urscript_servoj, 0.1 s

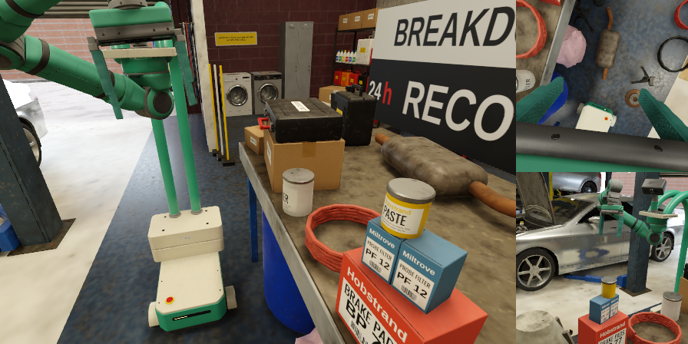R joints 49 115 -62 104 117 -98 53, 555 80 1314, 16 11 -98, 22 -97 -7, 128. Camera 1117 156 1419, -88 19 -43, 23 97 -3
servoj([0.8600, 2.0122, -1.0808, 1.8203, 2.0423, -1.7149, 0.9285])
rq_move(0)

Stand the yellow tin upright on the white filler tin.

servoj([0.7728, 1.9476, -1.0745, 1.8208, 1.9114, -1.6562, 0.8868])
